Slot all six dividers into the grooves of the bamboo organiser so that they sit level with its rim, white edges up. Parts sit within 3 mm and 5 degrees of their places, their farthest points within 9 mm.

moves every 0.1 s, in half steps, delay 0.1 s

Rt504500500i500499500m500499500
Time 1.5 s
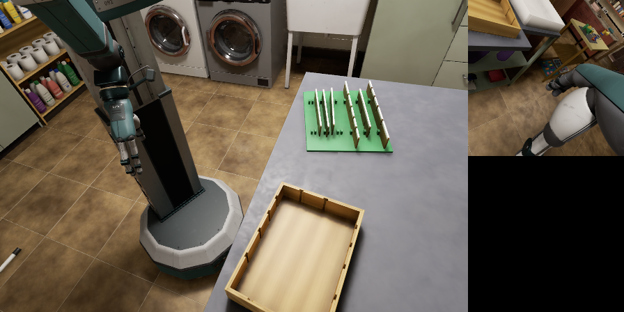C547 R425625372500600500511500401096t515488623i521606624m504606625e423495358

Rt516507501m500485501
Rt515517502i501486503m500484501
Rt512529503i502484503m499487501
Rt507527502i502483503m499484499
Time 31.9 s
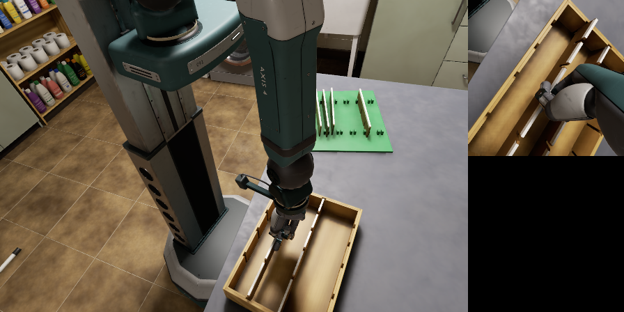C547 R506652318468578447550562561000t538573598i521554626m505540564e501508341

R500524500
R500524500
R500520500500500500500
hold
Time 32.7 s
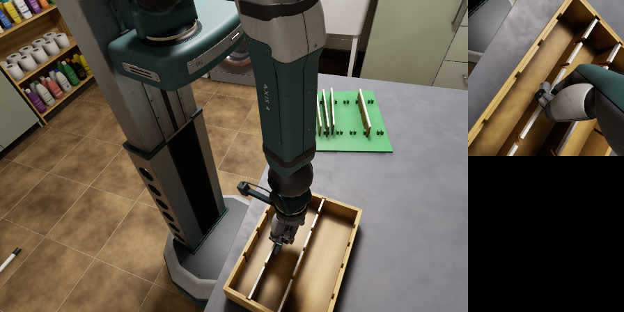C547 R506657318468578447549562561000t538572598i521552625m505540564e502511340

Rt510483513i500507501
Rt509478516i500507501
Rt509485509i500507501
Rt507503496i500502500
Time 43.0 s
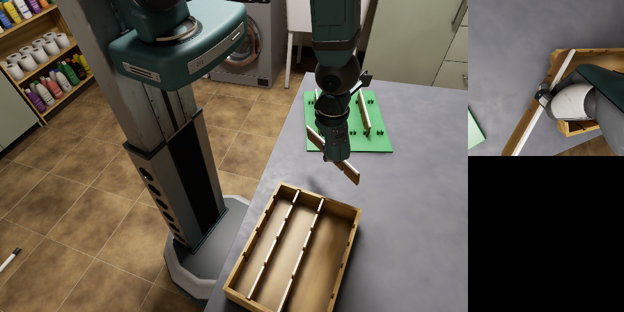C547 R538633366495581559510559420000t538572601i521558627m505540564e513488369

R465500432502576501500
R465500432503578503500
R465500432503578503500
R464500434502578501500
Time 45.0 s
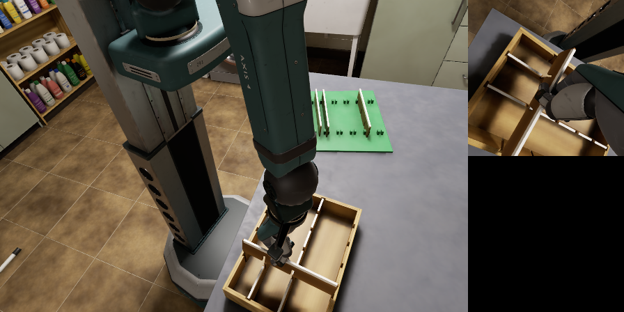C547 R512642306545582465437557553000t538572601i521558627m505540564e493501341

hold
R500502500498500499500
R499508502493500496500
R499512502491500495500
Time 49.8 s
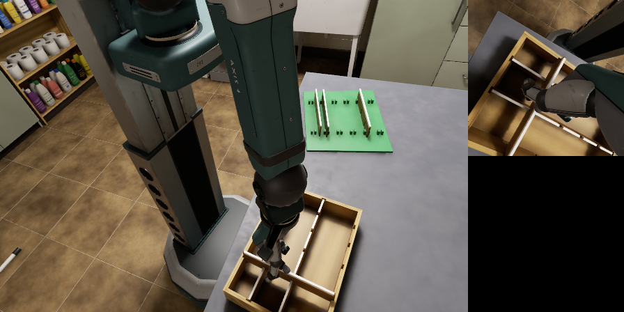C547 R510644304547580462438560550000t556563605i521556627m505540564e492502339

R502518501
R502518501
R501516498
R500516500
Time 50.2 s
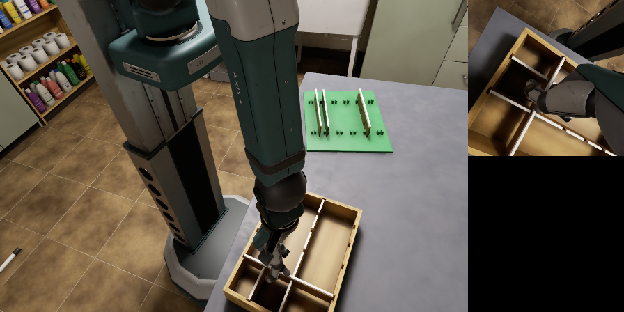C547 R510648304547580462438560550000t554564605i521555626m505540564e493505338

R500516500
R500508500
R500496500
R500480500t500500499
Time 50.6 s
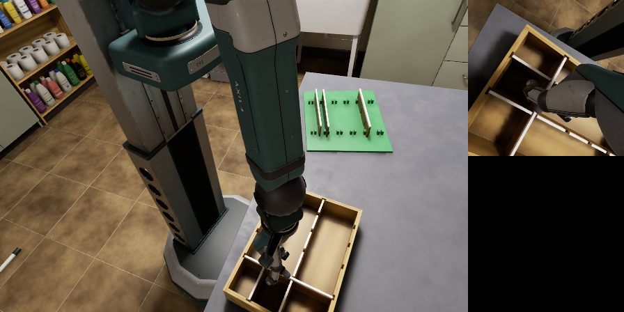C547 R510649304547580462438560550000t554564605i521556627m505540564e493506337

R500468500
R500476500t499500499
Rt499501499
R500500500t499502499
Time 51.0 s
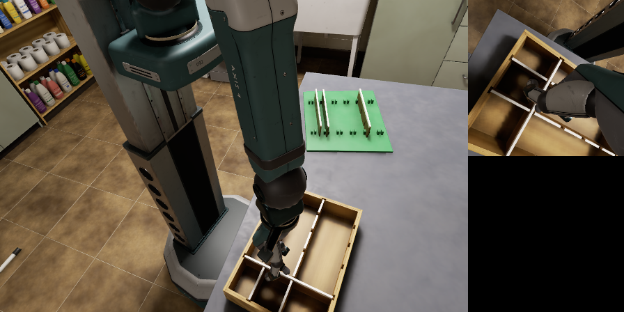C547 R510645304547580462438560550000t554564604i521557627m505540564e492502339

Rt499501499
R500496500
R500482500
R502468507500498500500
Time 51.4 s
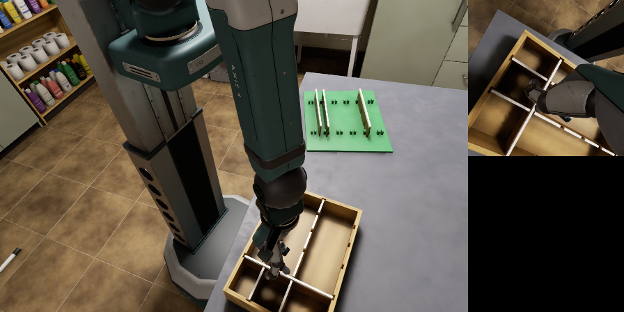C547 R510643304547580462438560550000t553565603i521557627m505540564e492501339

R509464542502482501500
R521468581502466501500t500500501
R529482610502452501500
R533494626502446501500
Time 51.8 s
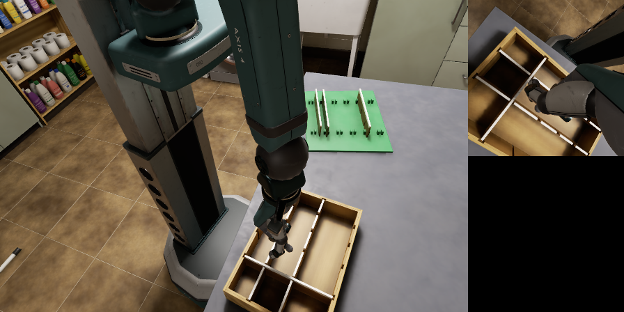C547 R514637320554580473428560536000t553565604i521557627m505540564e495493347

R534500630504444501500
R534500630503442503500
R534500630502442501500
R534500630502444501500
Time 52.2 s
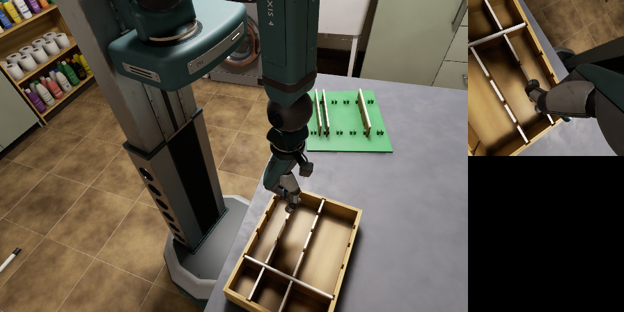C547 R522637348559581499419559505000t553565604i521557627m505540564e506490359

R536500631501444502500t500499500
R538500631501442502500
R539500629501442502500t501500500
R539498629501444502500t499501498
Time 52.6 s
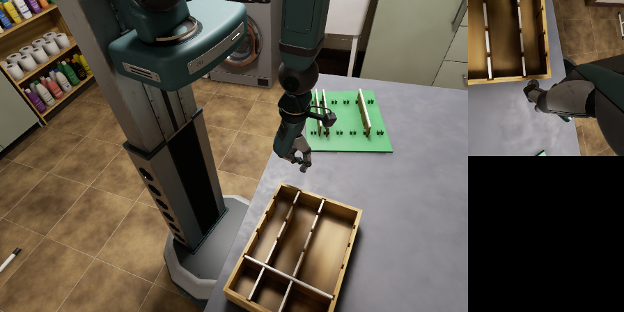C547 R530637377553582523423558472000t553564604i521557627m505540564e519490378

R539498629501444502500t499501499
R541500630501442502500t499501499
R541500630501442502500
R542500630501442502500
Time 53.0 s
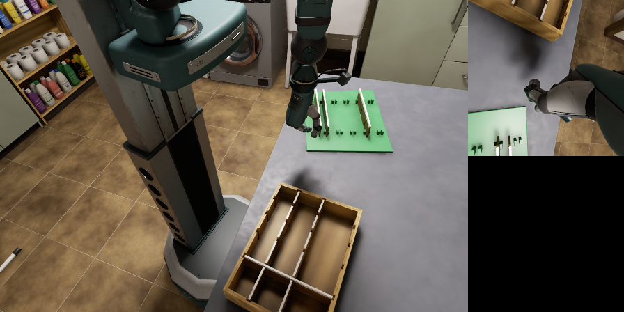C547 R537637406537582543440556444000t552566603i521557627m505540564e524490403

R543500628501444502500
R543504628501444502500
R540522615502450501500
R534540595502458501500
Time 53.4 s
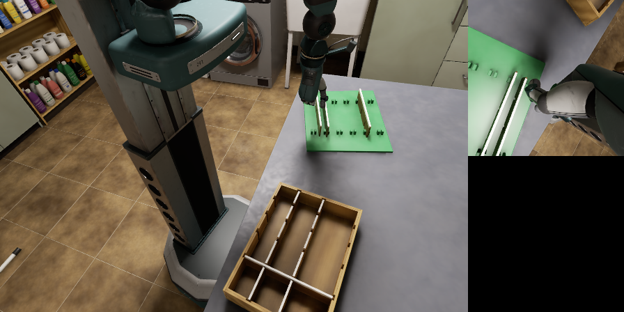C547 R545639434516583554465556425000t552566602i521557627m505540564e525493424

R522544556502474501500t500500501
R510538524500490500500
R503522503t501499501
hold
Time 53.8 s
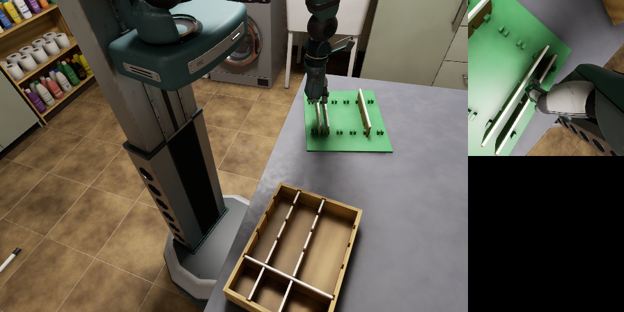C547 R547647442509583556474556421000t552566603i521557627m505540564e528501430

R502500499
hold
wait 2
Rt491506499i500499499
hold
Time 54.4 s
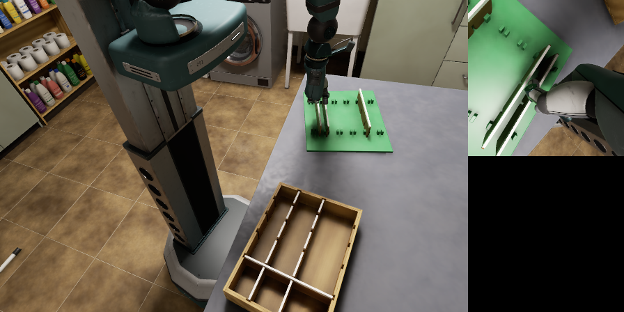C547 R547647442509582556474556421000t551566604i521556627m505540564e528501430

Ri500498499
hold
hold
Rt500500499
Rt500499499
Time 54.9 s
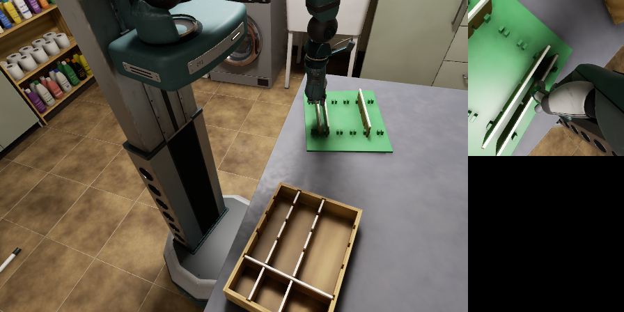C547 R547647442509582556474556421000t544571602i521554626m505540564e528501430

hold
Rt500500499
Rt499501498
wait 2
R502510501500498500500
R502520501
R502524501
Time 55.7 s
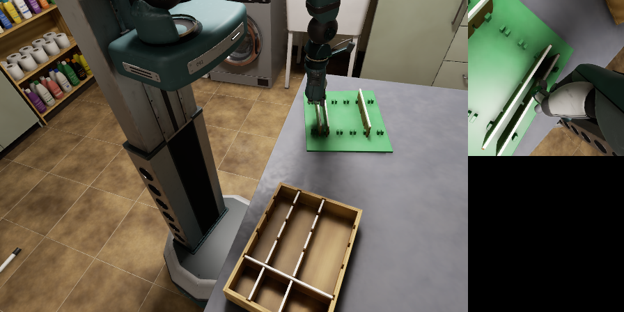C547 R548649442509582556475556421000t543571600i521554626m505540564e529503430

R502522501
R500520500
R498518499
R500518500
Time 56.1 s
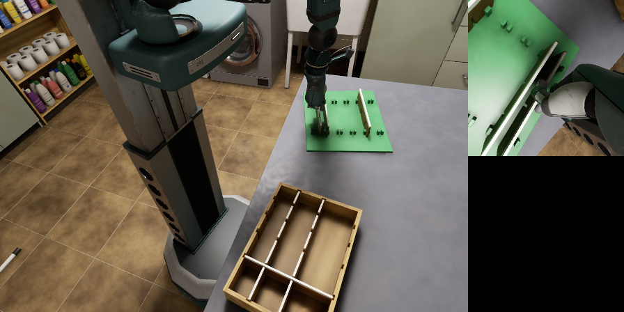C547 R548653442509582556475556421000t543571600i521554626m505540564e531507431

R500518500
R500518500
R500516500
hold
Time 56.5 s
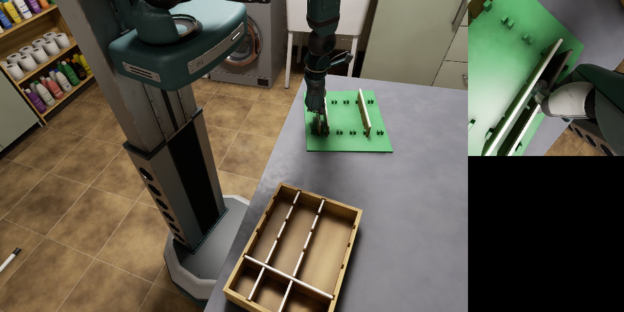C547 R548657442509582556475556421000t543571600i521554626m505540564e532510431

Rt500500501
hold
hold
R500500500t489506497
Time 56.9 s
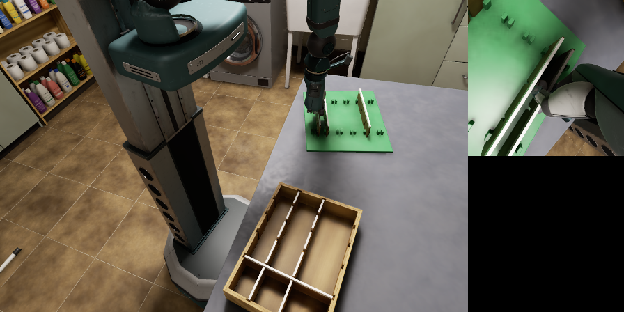C547 R548657442509582556475556421000t543571601i521554626m505540564e532511431

hold
Rt488506496
Rt487506496i502499499
Rt487505496
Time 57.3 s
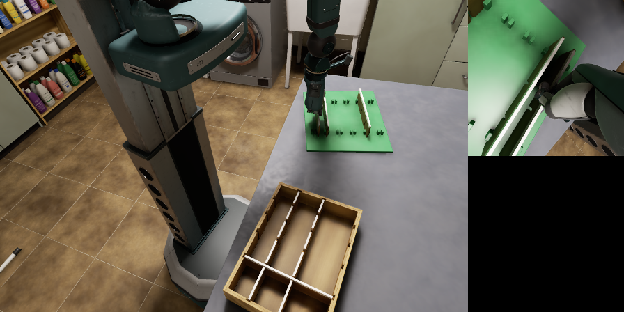C547 R548657442509582556475556421000t537573601i520555626m505540564e532510431

Ri502497499
Rt487504497
Rt487503498i502495499
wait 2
R500484500
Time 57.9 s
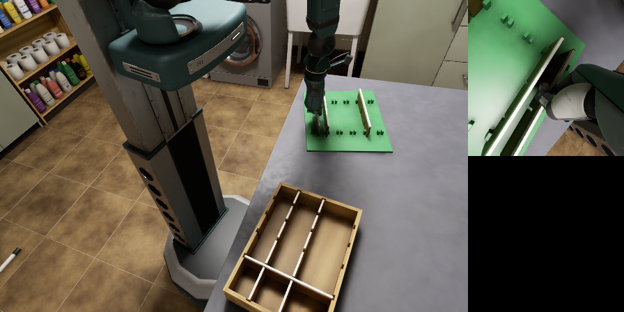C547 R548657442509582556475556421000t537572601i520555626m505540564e532511431

R500462500
R500430500
R498408493500502500500
R490404468500514500500
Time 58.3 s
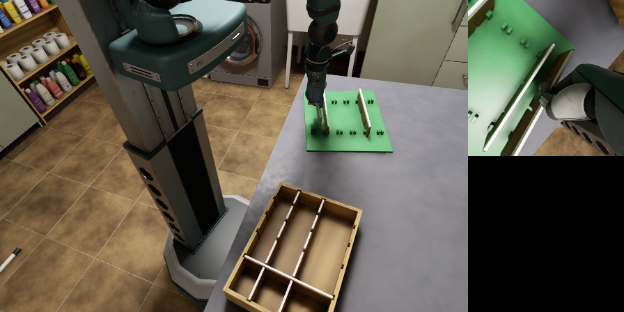C547 R548644442509582556474556421000t537572601i520555626m505540564e527498429

R484418439500528500500
R476452408498542499500
R470482386498552499500
R468498377498558499500
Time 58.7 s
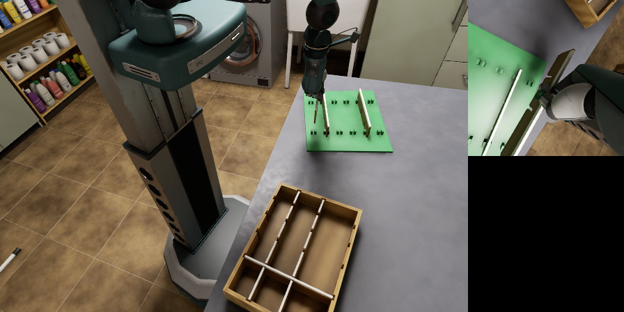C547 R543632423525583550454556431000t537572601i520555626m505540564e521486416

R468502377499560498500
R467502379499560498500
R467502379498560499500
R469502379498560499500
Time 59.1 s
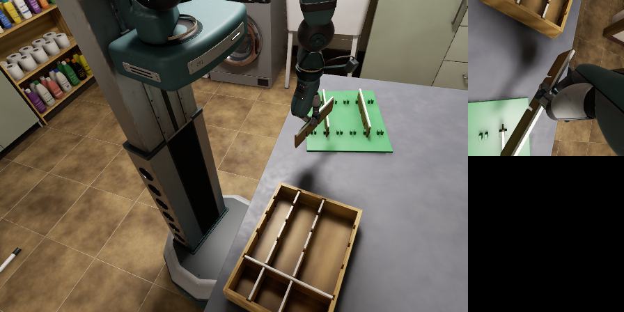C547 R537632396545583534429556457000t537572601i520555626m505540564e520485396

R469502379498560499500
R471502380498560499500
R471502380498560499500
R473502380498560499500
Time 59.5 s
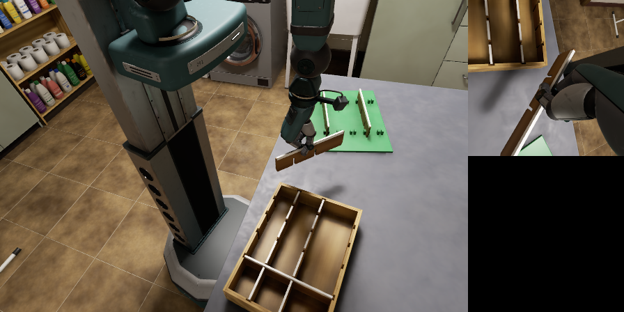C547 R531632369555583511418556490000t537572601i520555626m505540564e514485376

R473500380498560499500
R474500378498560499500
R476502379498560499500
R476506379498560499500
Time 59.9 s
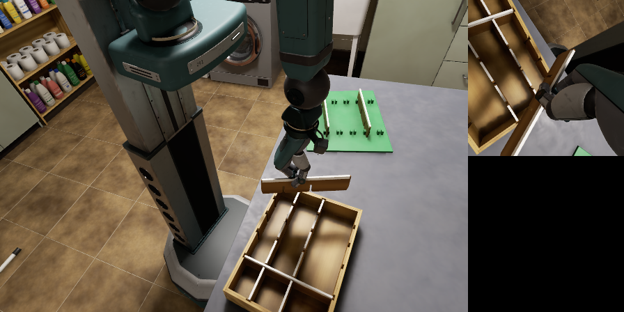C547 R525632343554583486421556525000t537572601i520555626m505540564e505487361

R478510384498556499500
R483528406498546499500
R487546434498532499500
R495546465498518499500
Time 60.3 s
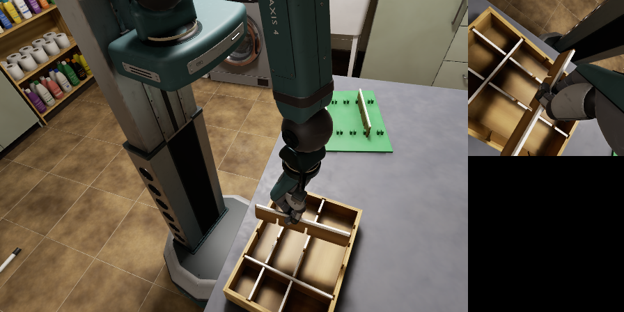C547 R520638322546583468434556549000t537572601i520555626m505540564e500495350

R499532487
R500516500
hold
hold
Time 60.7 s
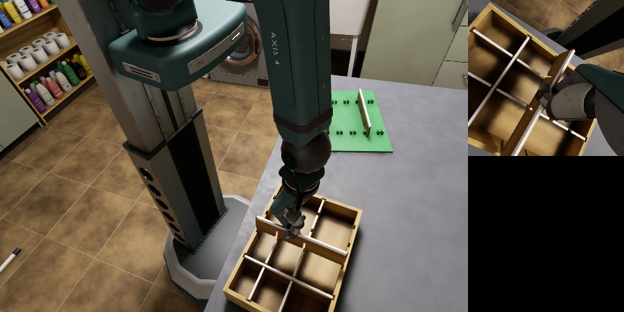C547 R520643320546582466435557551000t537572601i520555626m505540564e501499347

hold
R502506501
R502512501498502499500
R502514499
R500514500
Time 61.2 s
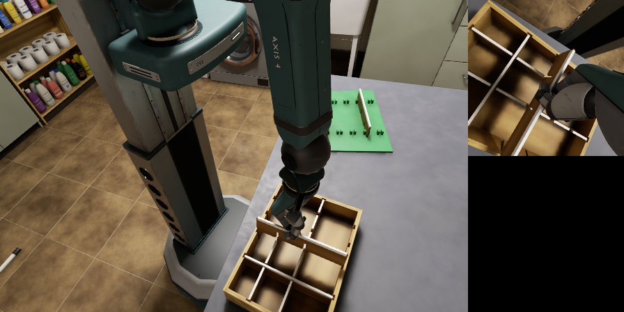C547 R520644320546582465436558551000t537572601i520555626m505540564e502500347

R500516500
R500516500
R498516499
R498518499
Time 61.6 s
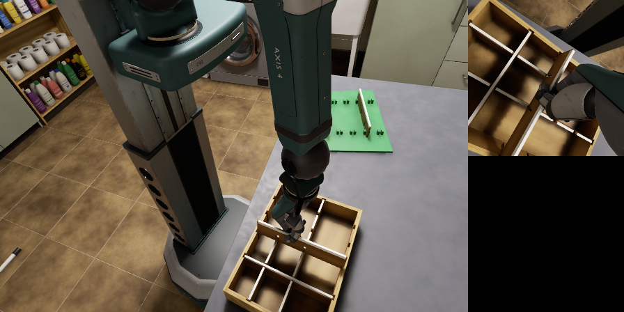C547 R520648320546582465436558551000t537572601i520555626m505540564e503503345

R499520498
R501522498
R499524498
R499526498
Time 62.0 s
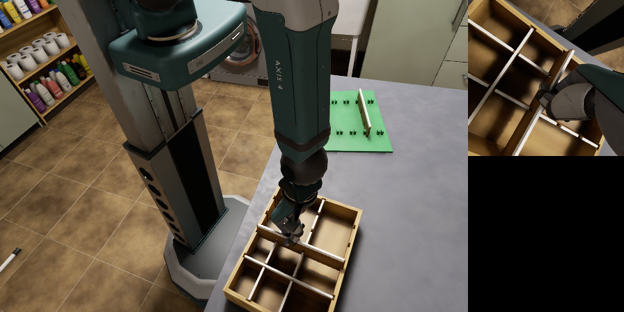C547 R520652320546582465436557551000t537572601i520554625m505540564e504507344

R501528498
R501530498
R501528498
R502524499
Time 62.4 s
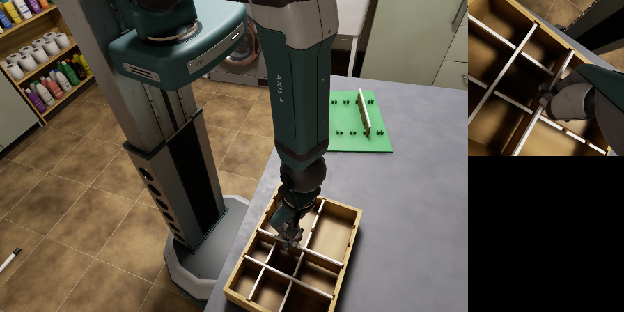C547 R520656320546582466435557551000t537572601i520554625m505540564e505511342

hold
R502506499
hold
hold
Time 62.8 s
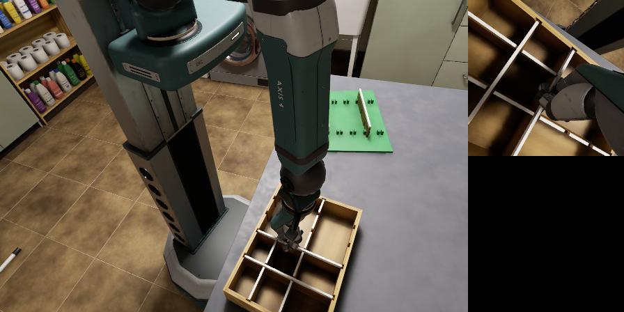C547 R520657320545582466435557551000t537572601i520554625m505540564e505512342

Rt510483512i502501500
Rt510474515
Rt512474514i503501500
Rt515477506i502503500
Rt512502496i501504501
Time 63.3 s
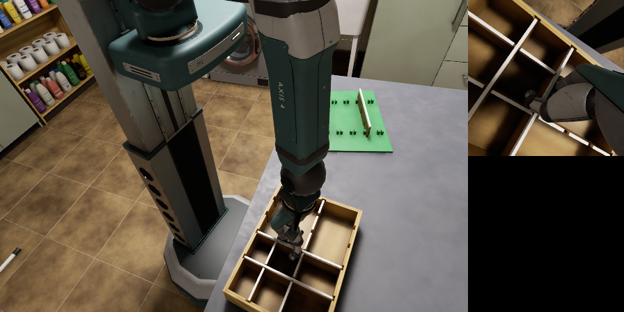C547 R520658320546582465436557551000t549548615i523553625m505540564e505512342

Rt509516488i498504502
Rt506520486i497501501
Rt505513489
Ri499498499
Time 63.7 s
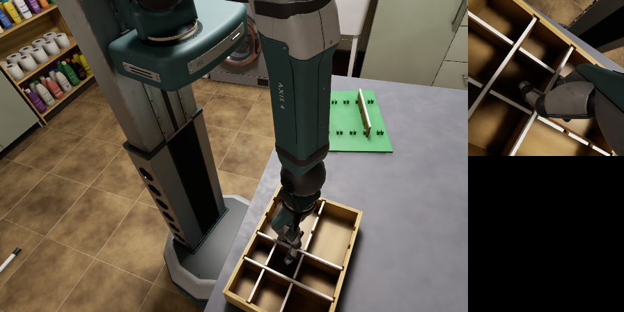C547 R520658320546582465436557551000t562561604i521556626m505540564e505512342

Rt501502498
Ri501499500
Ri501499500
R500498500
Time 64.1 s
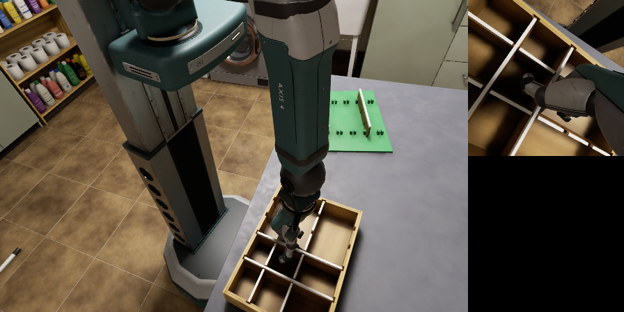C547 R520658320546582465436558551000t564564600i521555626m505540564e505512342

R500484500
R500466500
R500438500
R502418509500496500500
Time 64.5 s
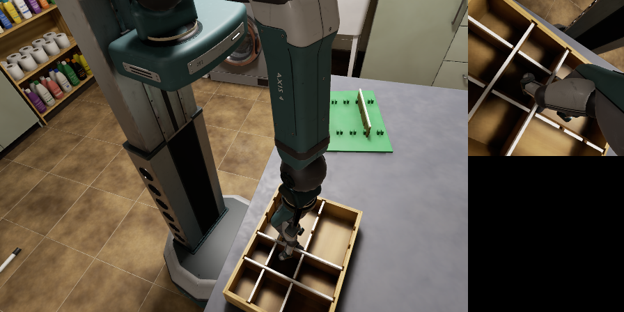C547 R520651320546582465436558551000t564564600i521555626m505540564e503506344

R508420538500484500500
R516436569502468501500
R524464598502456501500
R530488616502448501500
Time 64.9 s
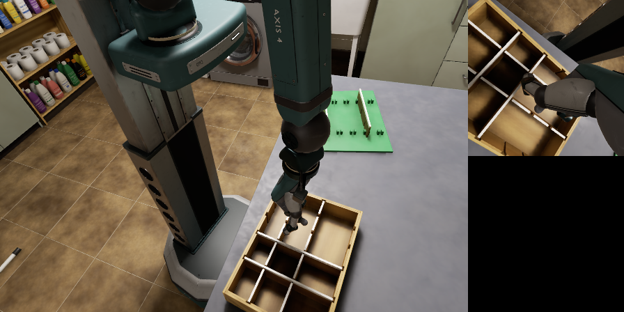C547 R523637333552582475427557537000t564564600i521554626m505540564e504492355

R532500623502444501500
R532500623502442501500
R532500623501442502500
R532500623501444502500
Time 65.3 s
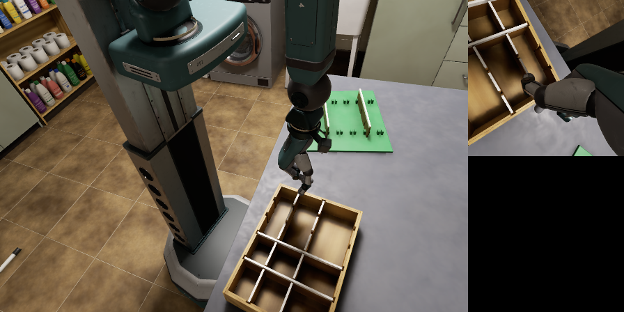C547 R531637361557582500418557505000t564564600i521554626m505540564e515490370

R534500624501444502500
R534500624502442501500
R534500622502442501500
R534500622501444502500
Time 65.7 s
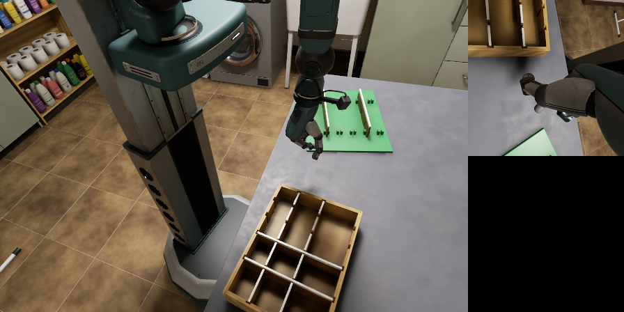C547 R538637388551583523422556472000t564564600i521554626m505540564e523490390

R537500620501444502500
R539500621502442501500
R538500623502442501500
R538500623502444501500
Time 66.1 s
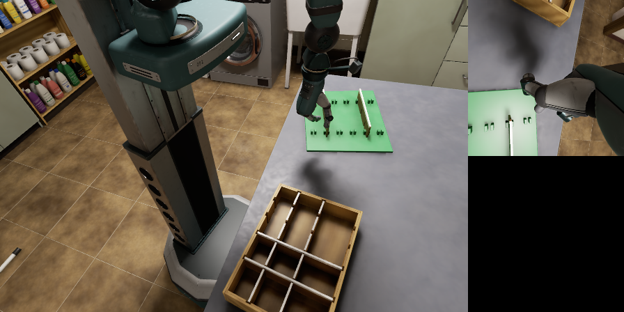C547 R545637416536583542439555443000t564564600i521554626m505540564e525490412

R540502623501444502500
R541506621501444502500
R536522608502450501500
R530540585502460501500
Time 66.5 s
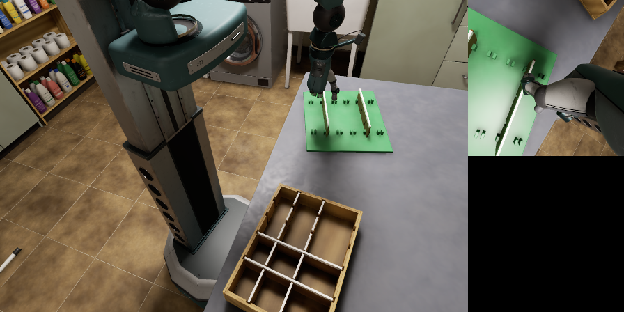C547 R552639442515583553465555424000t564564600i521554625m505540564e525495429

R520544549502476501500
R509536519
R503520503
R501508498
